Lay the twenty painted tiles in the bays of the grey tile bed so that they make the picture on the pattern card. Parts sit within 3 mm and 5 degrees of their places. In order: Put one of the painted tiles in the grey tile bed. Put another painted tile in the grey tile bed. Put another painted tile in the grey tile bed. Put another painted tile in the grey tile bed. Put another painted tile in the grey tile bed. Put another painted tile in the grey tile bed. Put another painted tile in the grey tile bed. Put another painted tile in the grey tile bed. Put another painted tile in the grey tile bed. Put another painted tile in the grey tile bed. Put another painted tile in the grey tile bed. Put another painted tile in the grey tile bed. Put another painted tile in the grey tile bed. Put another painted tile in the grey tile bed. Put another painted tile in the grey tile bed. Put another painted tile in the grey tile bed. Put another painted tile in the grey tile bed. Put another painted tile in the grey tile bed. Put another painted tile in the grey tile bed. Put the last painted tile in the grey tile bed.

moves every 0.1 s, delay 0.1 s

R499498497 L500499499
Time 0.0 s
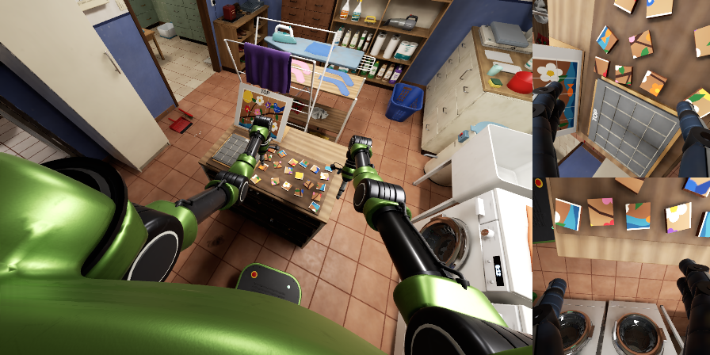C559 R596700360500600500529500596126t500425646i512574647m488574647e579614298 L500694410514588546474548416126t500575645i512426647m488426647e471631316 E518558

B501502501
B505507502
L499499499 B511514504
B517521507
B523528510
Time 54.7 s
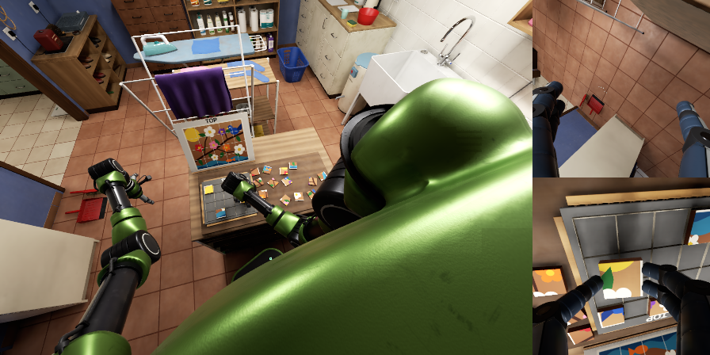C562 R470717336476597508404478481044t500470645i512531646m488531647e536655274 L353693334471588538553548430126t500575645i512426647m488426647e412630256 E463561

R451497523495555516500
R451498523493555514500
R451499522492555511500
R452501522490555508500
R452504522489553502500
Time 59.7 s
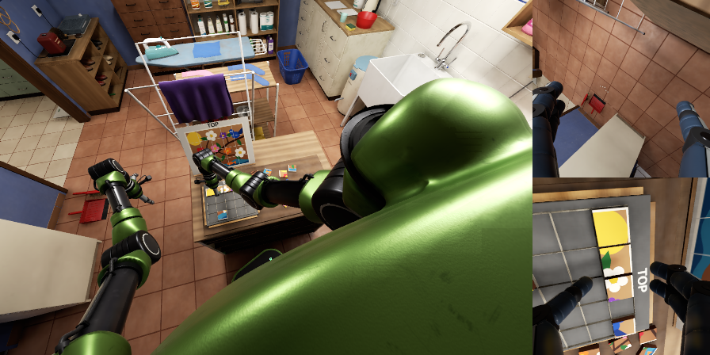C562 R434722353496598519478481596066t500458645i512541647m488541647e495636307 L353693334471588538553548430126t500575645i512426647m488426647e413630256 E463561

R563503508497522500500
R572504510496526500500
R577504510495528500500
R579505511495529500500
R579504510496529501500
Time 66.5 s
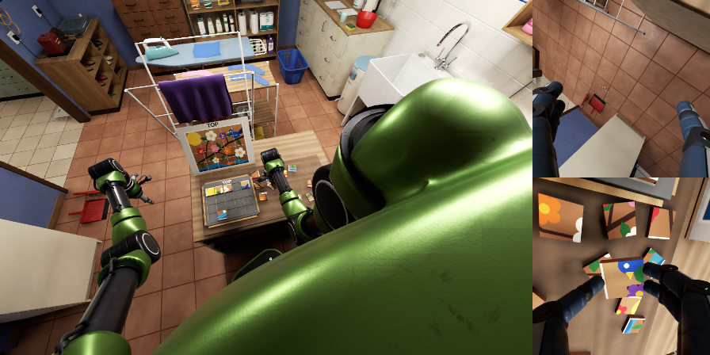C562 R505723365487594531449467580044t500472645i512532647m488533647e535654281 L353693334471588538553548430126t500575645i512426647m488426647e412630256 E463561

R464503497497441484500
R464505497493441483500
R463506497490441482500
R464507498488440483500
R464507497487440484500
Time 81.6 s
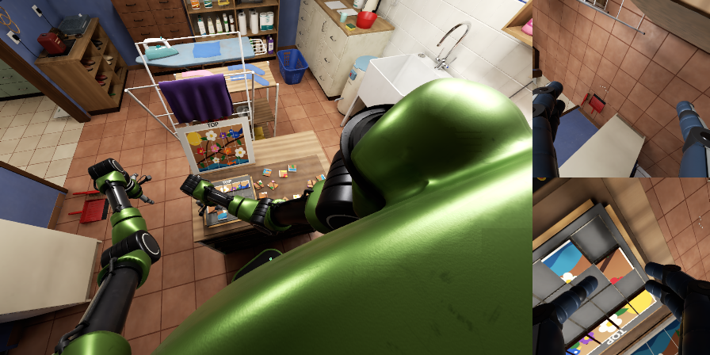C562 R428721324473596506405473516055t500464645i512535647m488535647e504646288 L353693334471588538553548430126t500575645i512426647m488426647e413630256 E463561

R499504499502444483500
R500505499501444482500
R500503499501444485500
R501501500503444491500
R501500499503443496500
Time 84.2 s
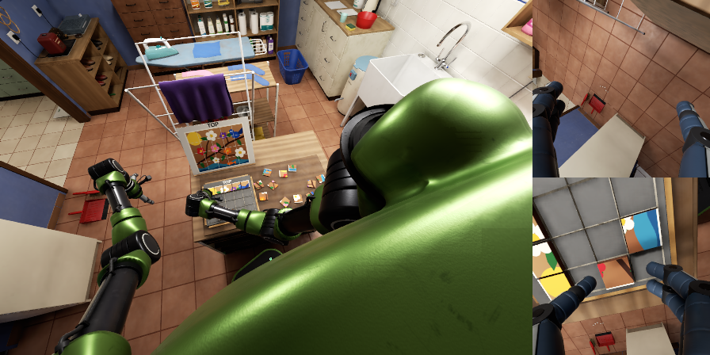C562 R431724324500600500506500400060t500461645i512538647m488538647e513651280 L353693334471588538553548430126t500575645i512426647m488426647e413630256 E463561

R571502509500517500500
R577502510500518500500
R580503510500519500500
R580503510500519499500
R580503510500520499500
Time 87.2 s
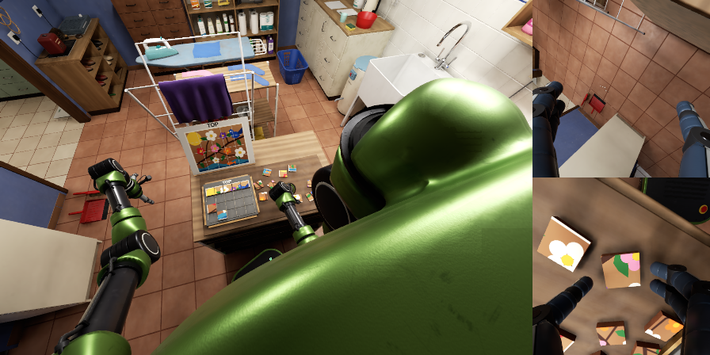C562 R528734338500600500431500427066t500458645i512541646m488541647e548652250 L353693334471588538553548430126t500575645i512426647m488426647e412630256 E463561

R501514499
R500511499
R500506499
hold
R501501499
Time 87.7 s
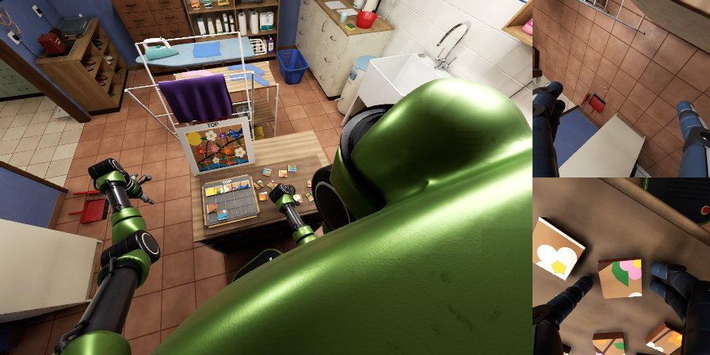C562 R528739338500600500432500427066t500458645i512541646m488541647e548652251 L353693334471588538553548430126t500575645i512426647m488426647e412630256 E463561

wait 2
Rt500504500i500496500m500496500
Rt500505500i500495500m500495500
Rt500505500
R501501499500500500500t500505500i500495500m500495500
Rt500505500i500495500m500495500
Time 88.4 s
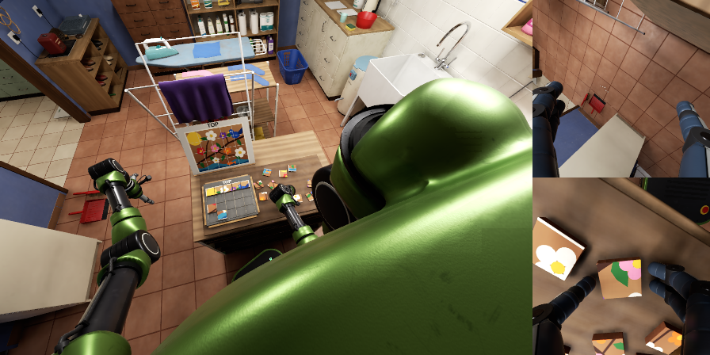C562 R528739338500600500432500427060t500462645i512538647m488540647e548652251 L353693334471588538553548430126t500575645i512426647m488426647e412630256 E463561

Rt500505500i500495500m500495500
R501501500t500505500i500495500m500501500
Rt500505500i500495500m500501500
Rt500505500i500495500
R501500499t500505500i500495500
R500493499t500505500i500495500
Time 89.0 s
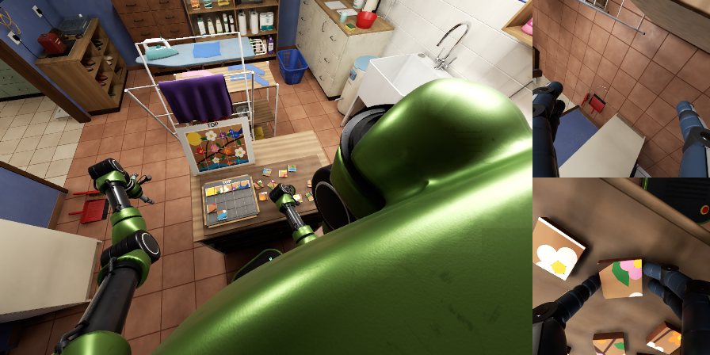C562 R528739338500600500432500427051t500468645i512533647m488539647e547652251 L353693334471588538553548430126t500575645i512426647m488426647e412630256 E463561

R499484499t500502500i500495500
R490474500500502500500t500502500i500498500m500498500
R478469501500505500500t500505499i500495499m500495500
R461472503500508500500t500509497i500493498m500492499
R447479505500511500500m500494499
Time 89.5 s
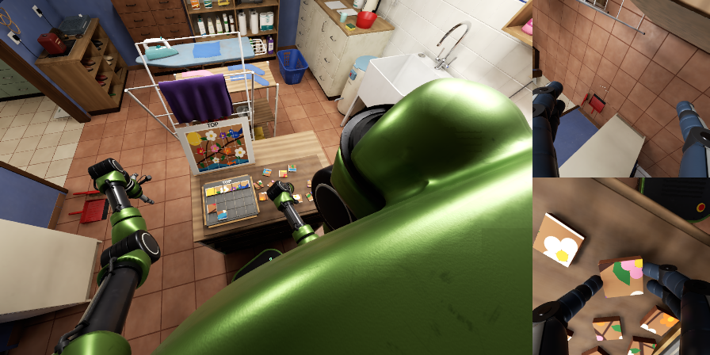C562 R524731338500600500429500429047t500470646i512532647m488536647e549652251 L353693334471588538553548430126t500575645i512426647m488426647e412630256 E463561

R436488506500513500500t500509498i500490498m500494499
R430494507500514500500i500489498
R427497506499515500500
R426499506499515500500i500489498
R426499505499515501500
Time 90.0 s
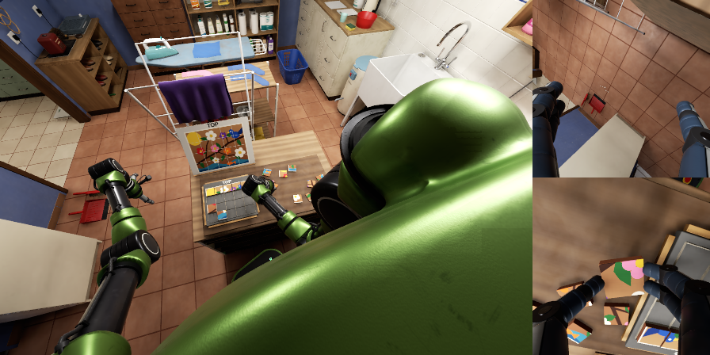C562 R498727341501600500418501443044t500472645i512532647m488533646e543654267 L353693334471588538553548430126t500575645i512426647m488426647e412630256 E463561

R426499505499515501500
R426499506500515501500
R426500506500515500500
R429501506500514500500
R433503506499514500500
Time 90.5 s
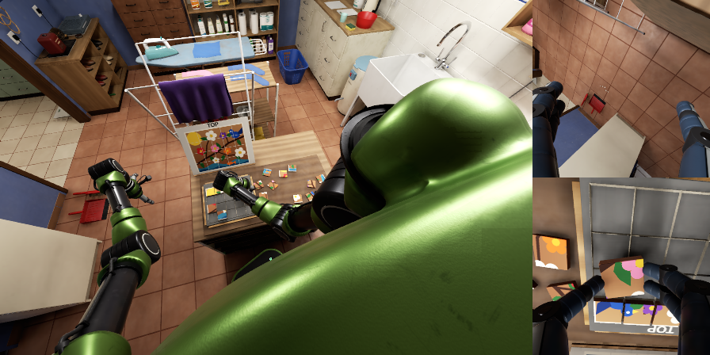C562 R467728343500600500407501462044t500472645i512532647m488533646e522652285 L353693334471588538553548430126t500575645i512426647m488426647e412630256 E463561

R444506504499511501500
R457508503500509501500
R475506501
R489503500500503501500
hold
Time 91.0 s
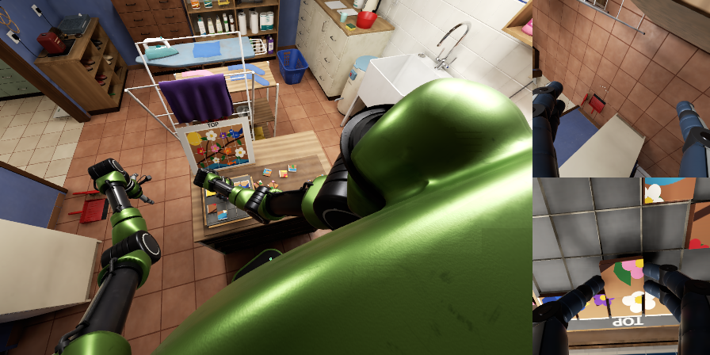C562 R448731344501600500403501475044t500472645i512532647m488533646e500642297 L353693334471588538553548430126t500575645i512426647m488426647e413630256 E463561

hold
hold
R501499500
R502499500501500502500
R504499500504501506500
R505502500505502508500
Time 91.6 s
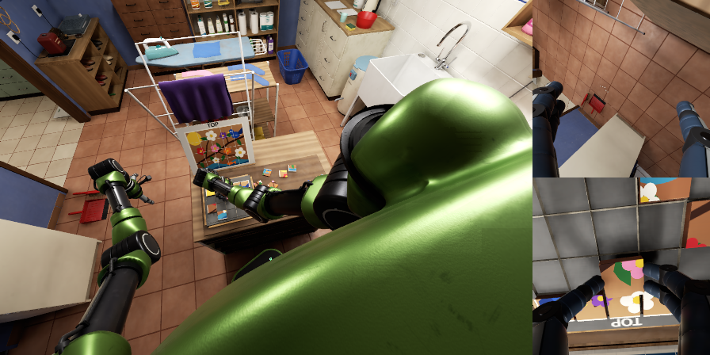C562 R447731345499600500403499476044t500472645i512532647m488533646e498642297 L353693334471588538553548430126t500575645i512426647m488426647e413630256 E463561

R505506500
R503509500502501504500
R501509500
R500507500
hold
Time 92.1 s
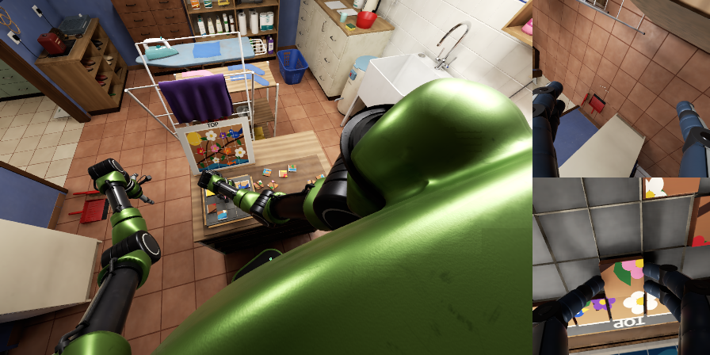C562 R448733345492600504403493477044t500472645i512532647m488533646e503645295 L353693334471588538553548430126t500575645i512426647m488426647e412630256 E463561

hold
hold
hold
hold
hold
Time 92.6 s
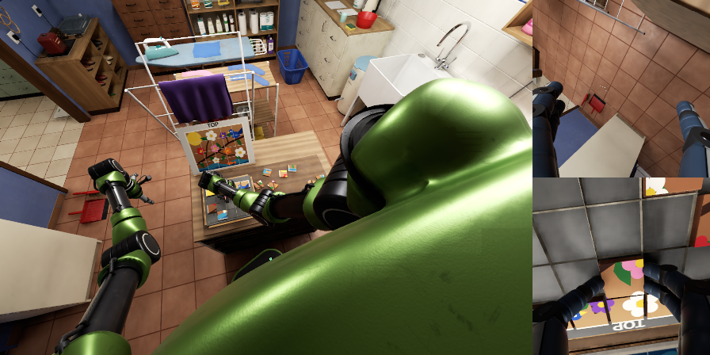C562 R448734345492600504403493477044t500472645i512532647m488533646e503645295 L353693334471588538553548430126t500575645i512426647m488426647e412630256 E463561

R501499499
hold
R502499498
hold
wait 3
Rt500504499i500494499m500498500
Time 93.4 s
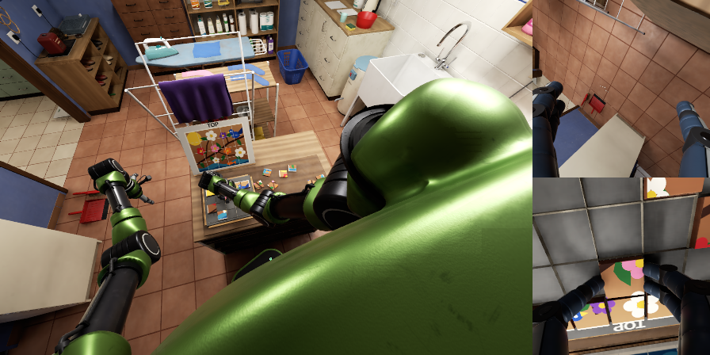C562 R448734345492600504403493477044t500472645i512532647m488533646e504645295 L353693334471588538553548430126t500575645i512426647m488426647e413630256 E463561

R501499500500501500500t500499500i500499500m500499500
Rt500498500i500502500m500502500
R501498500500500500500t500497500i500503500m500503500
R501492499t500497500i500504500m500505500
R503485500t500490500i500507500m500508500
R512481501500501500500t500489500i500507500
R524481504500502500500m500503500
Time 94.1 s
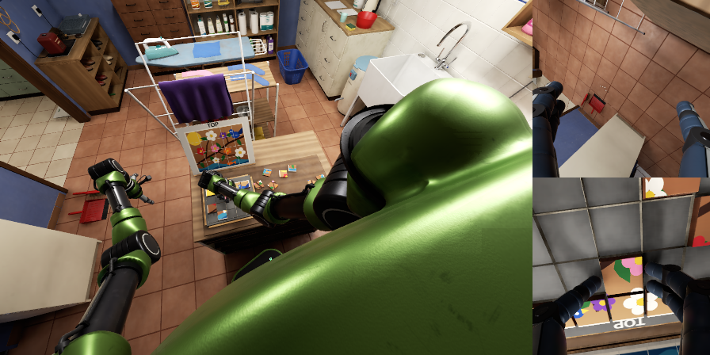C562 R449733345492600504403493477054t500466645i512536647m488538646e504645294 L353693334471588538553548430126t500575645i512426647m488426647e413630256 E463561

R542486506500503499500
R556490509499505499500
R568495511499506498500
R574497513499506498500
R576499513499506498500
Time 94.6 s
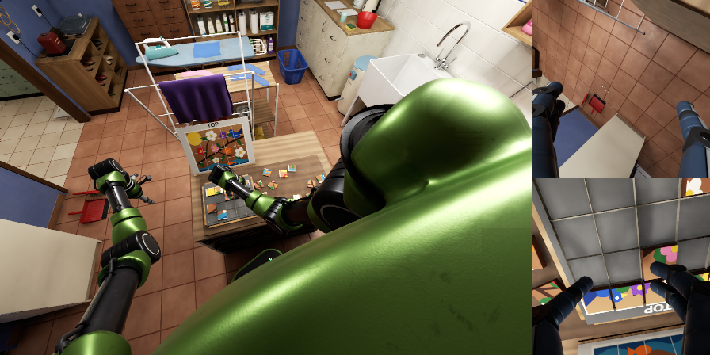C562 R465727348493600504402494482067t500458645i512541647m488541646e517650289 L353693334471588538553548430126t500575645i512426647m488426647e413630256 E463561

R577499513499507498500
R577500512500507498500
R577499513500507498500
R577499513500507498500
R576499513499507498500
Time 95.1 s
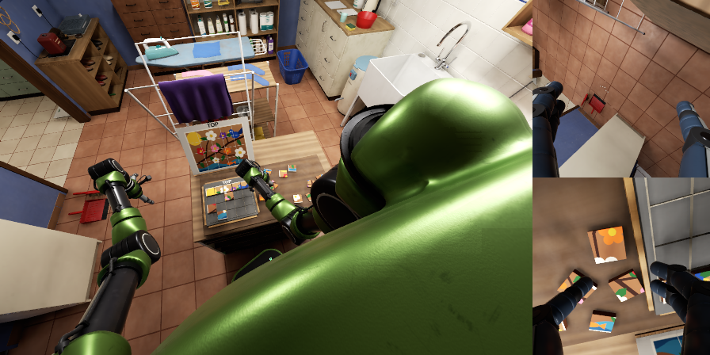C562 R496727354495600503400495492067t500458645i512541647m488541646e531654282 L353693334471588538553548430126t500575645i512426647m488426647e412630256 E463561

R577500513499506498500
R577500512499506498500
R577499513500507498500
R576499513500507498500
R576500513500507498500
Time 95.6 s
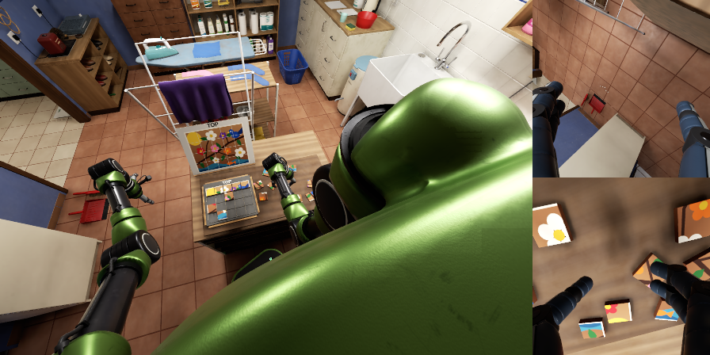C562 R527727360497600501400497501067t500458645i512541647m488541646e537655278 L353693334471588538553548430126t500575645i512426647m488426647e412630256 E463561

R576502513499506497500
R575506513499506497500
R571510512499506498500
R560515511500505498500
R546518508500504498500
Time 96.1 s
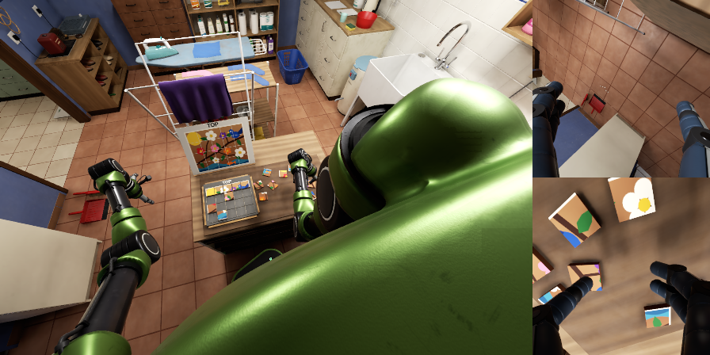C562 R558728365499600500401499510067t500458645i512541647m488541646e539654283 L353693334471588538553548430126t500575645i512426647m488426647e412630256 E463561

R528515505
hold
hold
hold
hold
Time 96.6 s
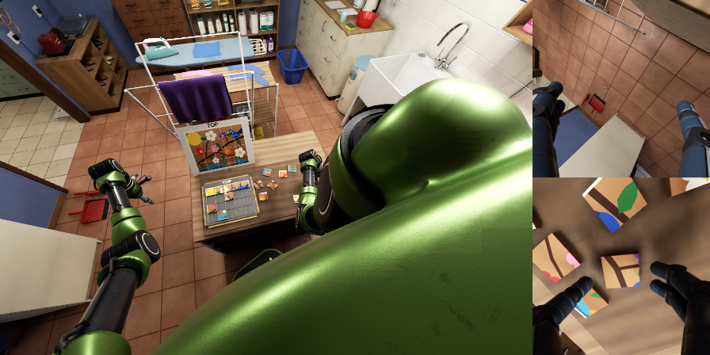C562 R570734368500600500401500514067t500458645i512541647m488541646e541653288 L353693334471588538553548430126t500575645i512426647m488426647e412630256 E463561

hold
hold
hold
R499499499
hold
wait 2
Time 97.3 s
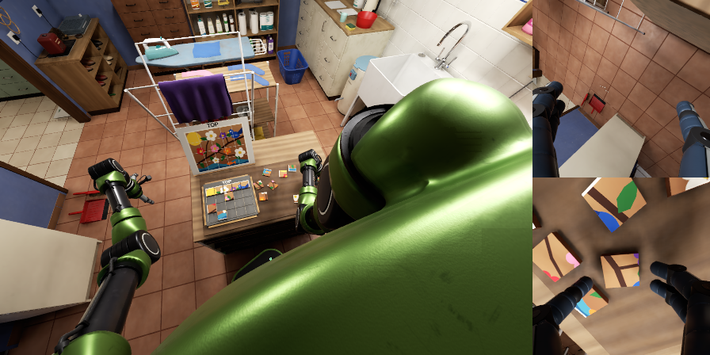C562 R569734368500600500401501514067t500458645i512541647m488541646e541653288 L353693334471588538553548430126t500575645i512426647m488426647e412630256 E463561

hold
R500508499t500505500i500495499m500495500
R501515498500501501500
R501517498t500505500i500495500m500495500
R501513499t500505500i500495500m500495500
Rt500505500i500495500m500495500
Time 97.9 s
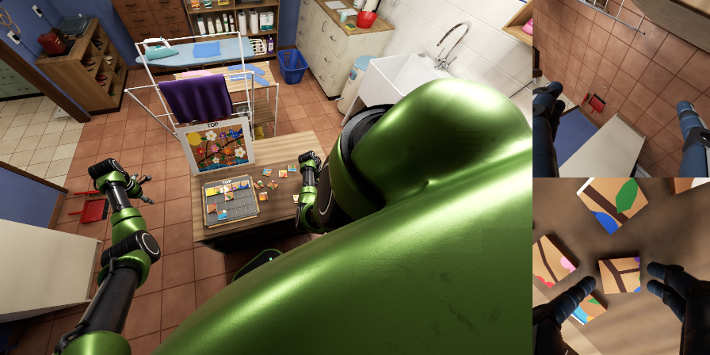C562 R569737368500600500401500514058t500462645i512537646m488537646e541653289 L353693334471588538553548430126t500575645i512426647m488426647e412630256 E463561

Rt500505500i500495500m500495500
Rt500505500i500495500m500495500
Rt500505500i500496500m500495500
Ri500495500m500495500
R500499499t500499500i500501500m500495500
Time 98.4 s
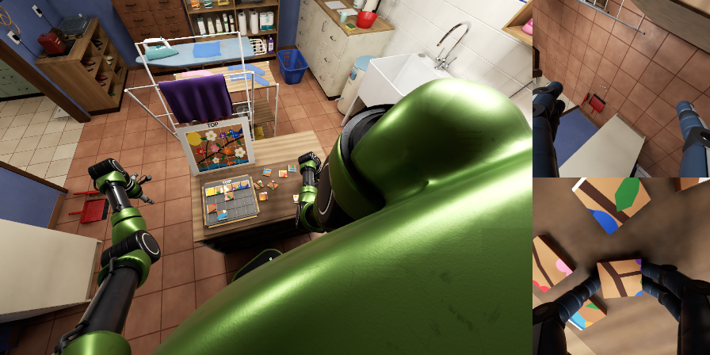C562 R570739368500600500401500515046t500468645i512531646m488531646e541653290 L353693334471588538553548430126t500575645i512426647m488426647e412630256 E463561

R500492499t500502500i500499500m500499500
R498483498t500506499i500496499m500497499
R489473497501503501500t500510498i500493499m500495499
R476468494501507501500m500494499
R459471492501513502500t500509498i500493499m500493499
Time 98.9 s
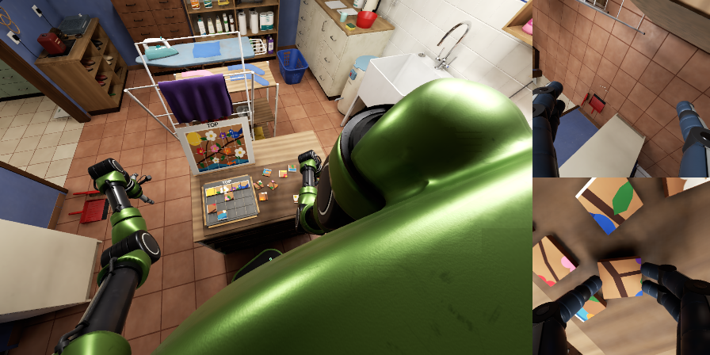C562 R568734367499600500401499516044t500469645i512530646m488531646e541653288 L353693334471588538553548430126t500575645i512426647m488426647e412630256 E463561

R444478489501517503500
R433487487502521504500
R427492485505522506500
R425494484510523508500
R424494483513524510500
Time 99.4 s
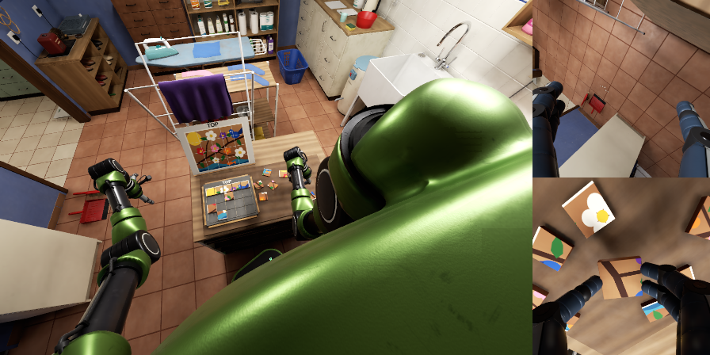C562 R544726363495600505409494540044t500470645i512530646m488530647e538654283 L353693334471588538553548430126t500575645i512426647m488426647e412630256 E463561

R424494483513524511500
R424495483510524512500
R424496484508523513500
R424497484506523513500
R423498485503523513500
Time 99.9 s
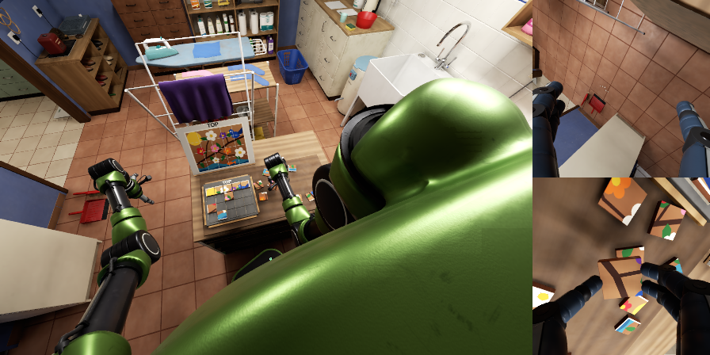C562 R512724357486596524429473565044t500470645i512530646m488530647e538655275 L353693334471588538553548430126t500575645i512426647m488426647e412630256 E463561

R423499485501523512500
R423500485498523510500
R423502485496523508500
R425504486493523505500
R428506487492522501500
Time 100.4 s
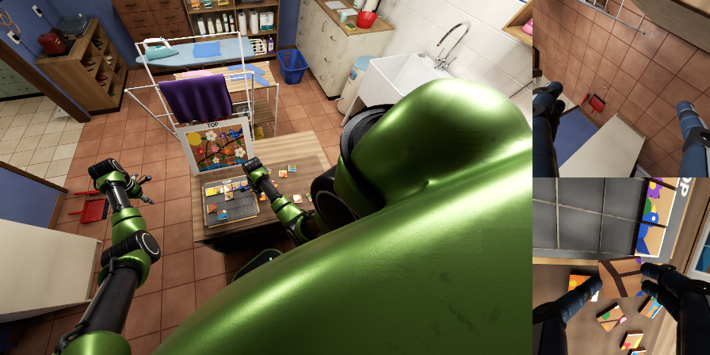C562 R481725351483594530457466584044t500470645i512530646m488530647e534654279 L353693334471588538553548430126t500575645i512426647m488426647e412630256 E463561

R439509489490519497500
R452510492489514494500
R471508495491509495500
R486504497
hold
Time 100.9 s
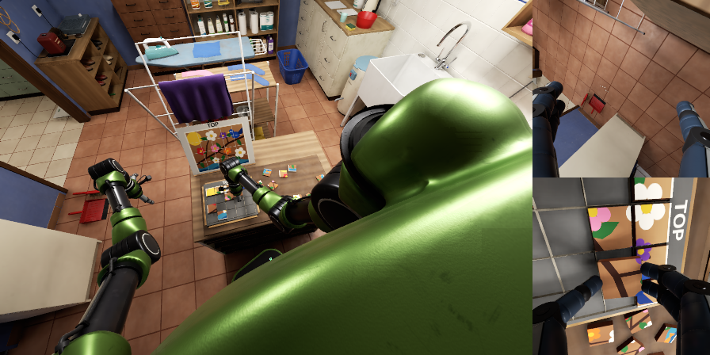C562 R461728347494598520476479595044t500470645i512530646m488530647e520651291 L353693334471588538553548430126t500575645i512426647m488426647e413630256 E463561

hold
hold
hold
hold
R501499500500499503500
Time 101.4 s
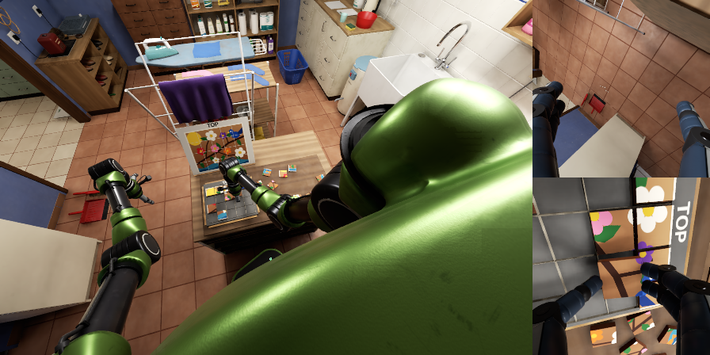C562 R460729347494598519477480595044t500470645i512530646m488530647e518650293 L353693334471588538553548430126t500575645i512426647m488426647e412630256 E463561

R502500500500499506500
R502506500500499506500
R502512500
R501513499
R501511499
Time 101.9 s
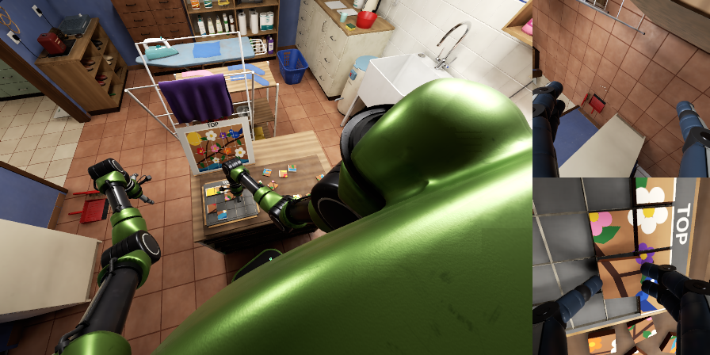C562 R460731347489598519477479595044t500470645i512530646m488530647e520651292 L353693334471588538553548430126t500575645i512426647m488426647e412630256 E463561

hold
hold
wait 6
R502500499
hold
hold
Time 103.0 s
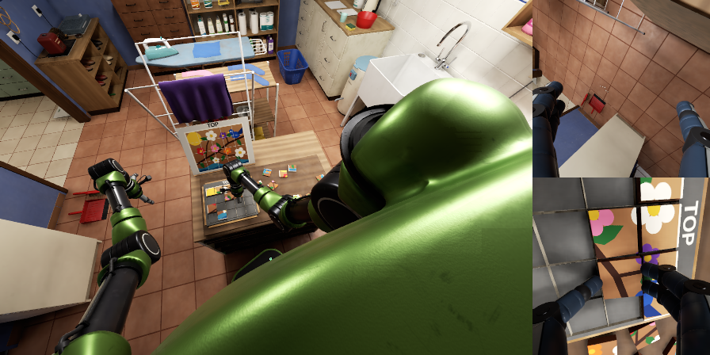C562 R460733347489598519477479595044t500470645i512530647m488530647e520650292 L353693334471588538553548430126t500575645i512426647m488426647e412630256 E463561

hold
Rt500506499i500494499m500494499
R501499499500501500500t500502500i500498500m500498500
Rt500499500i500501500m500501500
R501498499500500500500t500498500i500502500m500502500
R501492499t500496500i500503500m500503500
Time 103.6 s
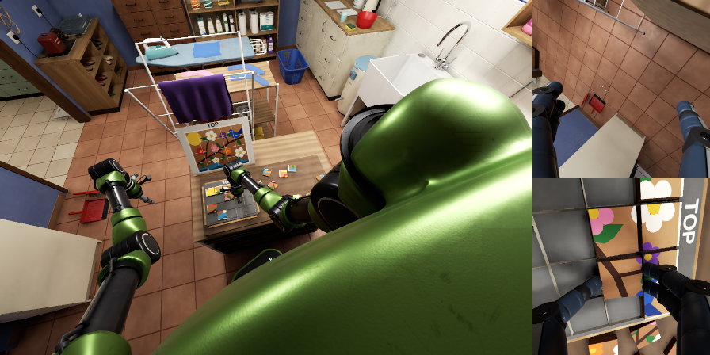C562 R461733347489598519477479595046t500469645i512532647m488532647e520650292 L353693334471588538553548430126t500575645i512426647m488426647e412630256 E463561

R502485500500500500500t500495500i500504500m500504500
R510482504500506500500t500495500i500504500m500504500
R520485510499513500500
R535490519498522499500
R547493527496530499500
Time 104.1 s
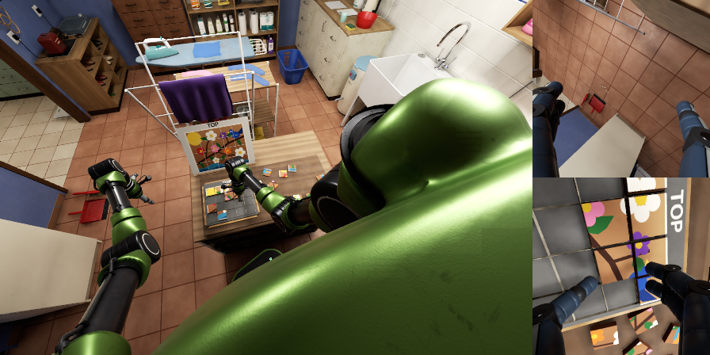C562 R464728349491598519485479597056t500463645i512536647m488536647e522651291 L353693334471588538553548430126t500575645i512426647m488426647e412630256 E463561

R557496532496536499500
R562498535495539499500
R565499536495541500500
R565499537495541500500
R565499536495542501500
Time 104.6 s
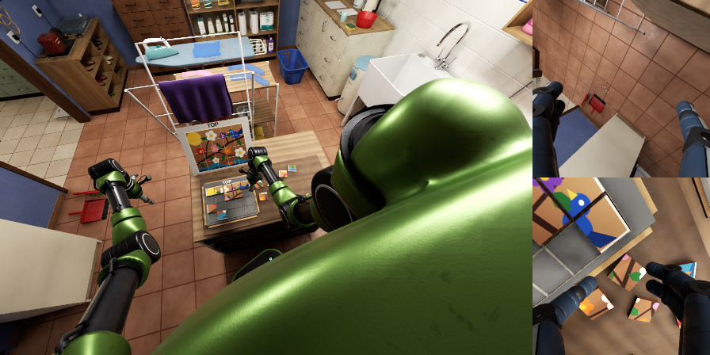C562 R487727363500599515535486593056t500463645i512536647m488536647e528652293 L353693334471588538553548430126t500575645i512426647m488426647e412630256 E463561

R565499536496541501500
R565500536496542502500
R566500537496541502500
R566501537496541503500
R565501537497541503500
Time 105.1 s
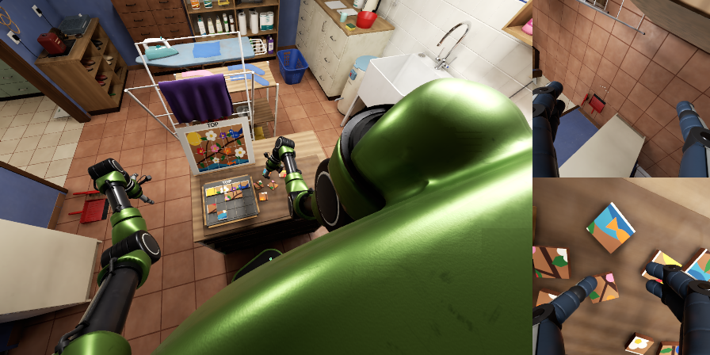C562 R514727378504600506581494558056t500463645i512536647m488536647e535650300 L353693334471588538553548430126t500575645i512426647m488426647e412630256 E463561

R563505535497540503500
R560509532498538503500
R551514527499532503500
R540517521500525502500
R524513512500515501500
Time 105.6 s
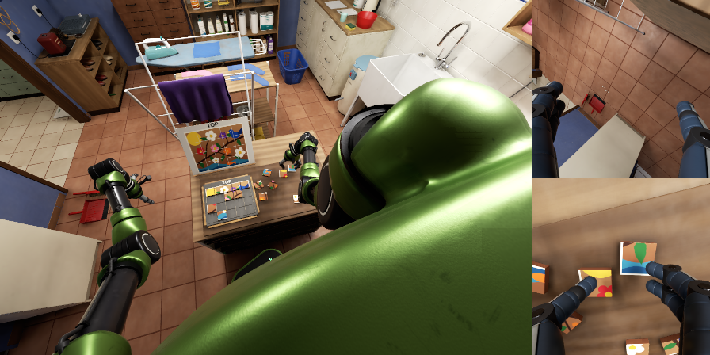C562 R538731392500600500600500509056t500463645i512536647m488536647e543646312 L353693334471588538553548430126t500575645i512426647m488426647e412630256 E463561

hold
hold
hold
hold
hold
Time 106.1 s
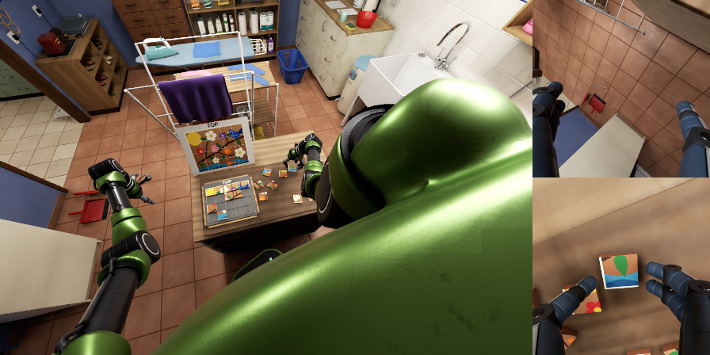C562 R542734395500600500600500499056t500463645i512536647m488536647e547643316 L353693334471588538553548430126t500575645i512426647m488426647e412630256 E463561

R500499499
R500500499
R499506499
R499512499
R499514499
R499511499
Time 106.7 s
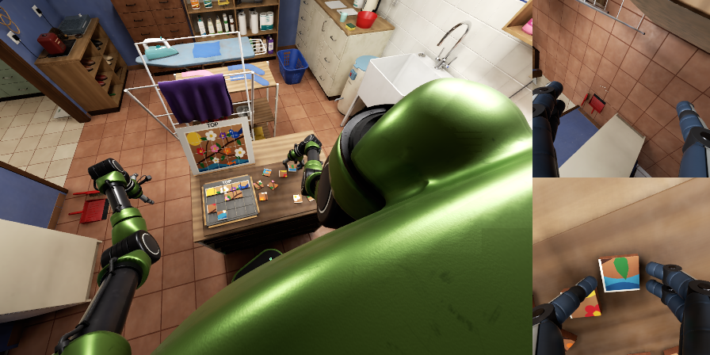C562 R542737395500600500600500499056t500463645i512536647m488536647e547642317 L353693334471588538553548430126t500575645i512426647m488426647e412630256 E463561

hold
hold
R500500498
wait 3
R500499498500501500500t500505501i500495500m500495500
hold
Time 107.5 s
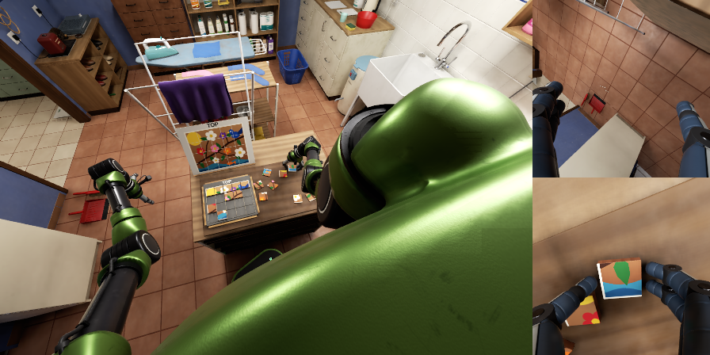C562 R542739395500600500600500499056t500463645i512536647m488536647e547641320 L353693334471588538553548430126t500575645i512426647m488426647e412630256 E463561

Rt500505500i500495500m500495500
Rt500505500i500495500m500495500
Rt500506500i500495500m500495500
Rt500501500i500495500m500494500
Rt500502499i500498499m500498499
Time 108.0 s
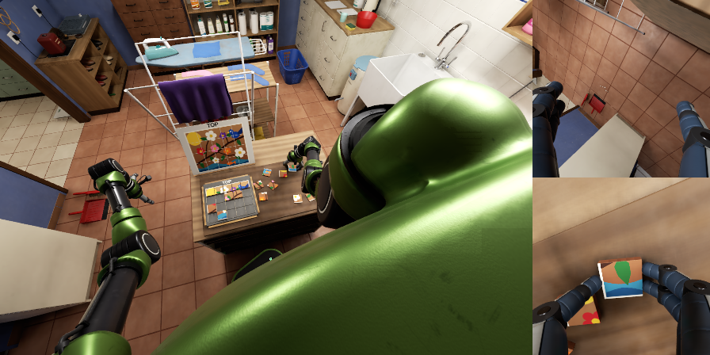C562 R542739395500600500600500498046t500468646i512531647m488531647e547641320 L353693334471588538553548430126t500575645i512426647m488426647e412630256 E463561

R500498499t500506499i500495499m500496499
R499491499t500510497i500494498m500494498
R498482498500499500500i500493499m500493499
R490473492t500510498i500492499
R480468485500498499500t500509498m500492498
R464472473500498498500i500492498
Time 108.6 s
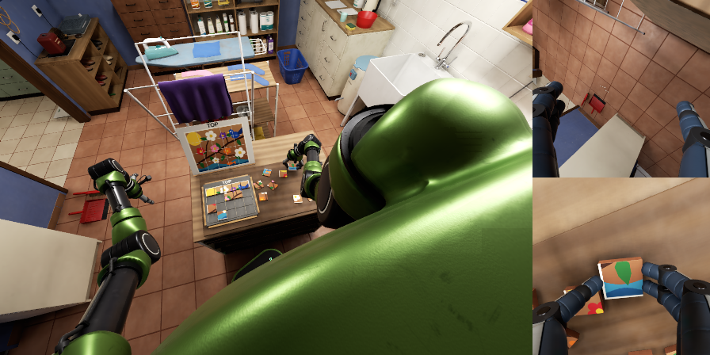C562 R541733394500600500600500499044t500470645i512531647m488531647e546643316 L353693334471588538553548430126t500575645i512426647m488426647e412630255 E463561

R452479465500497498500
R442488458500496497500
R437494455500496497500
R435497453500496497500
R434499452500496497500
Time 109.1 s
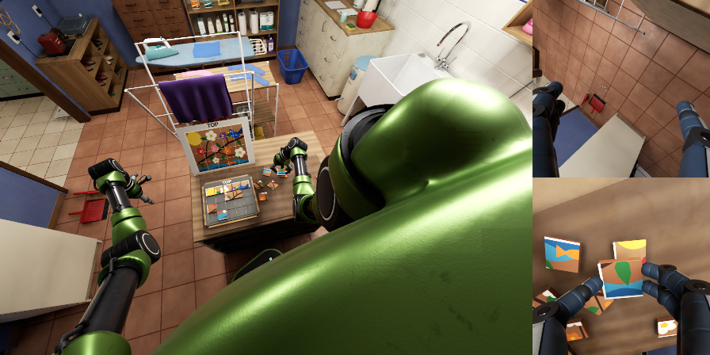C562 R520727380505600500600495504043t500470645i512531646m488531646e539651297 L353693334471588538553548430126t500575645i512426647m488426647e412630256 E463561

R435499452500496497500
R435499452500496497500
R435499453501496498500
R434499453501496498500
R434499453500496498500
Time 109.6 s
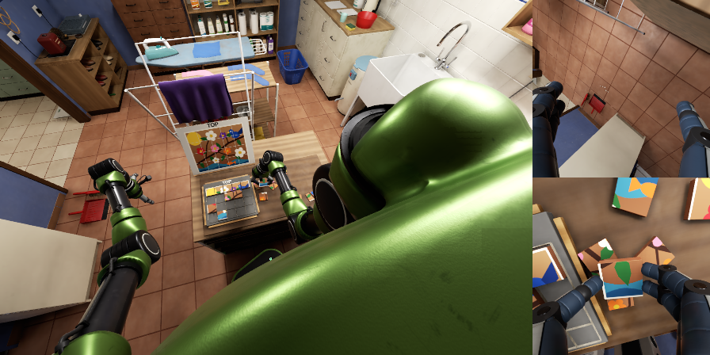C562 R493727360510600501599490510043t500470645i512531646m488531646e535654282 L353693334471588538553548430126t500575645i512426647m488426647e412630256 E463561

R434499453500496498500
R434499453500496498500
R435500453500496498500
R434499453500496498500
R434499453500496497500
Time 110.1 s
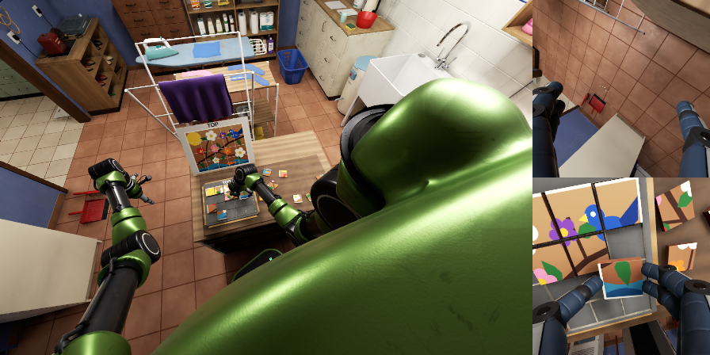C562 R467727341514599502598486515043t500470645i512531646m488531646e534654278 L353693334471588538553548430126t500575645i512426647m488426647e412630256 E463561

R434499453500495497500
R435500454501495497500
R437501455501496498500
R440502457501496498500
R449503463500497499500
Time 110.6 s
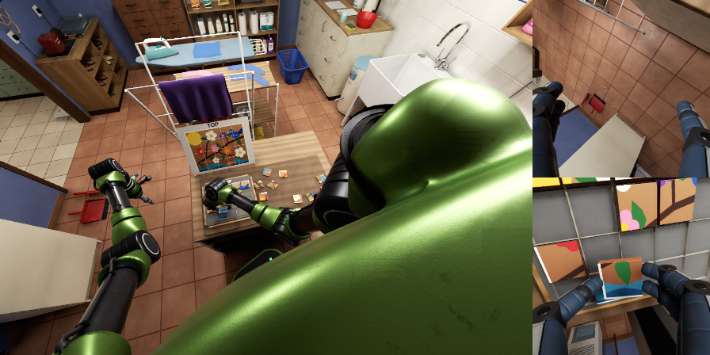C562 R440727322519598505596481521043t500470645i512531646m488531646e523653281 L353693334471588538553548430126t500575645i512426647m488426647e412630256 E463561

R461504471
R477503482500499500500
hold
hold
hold
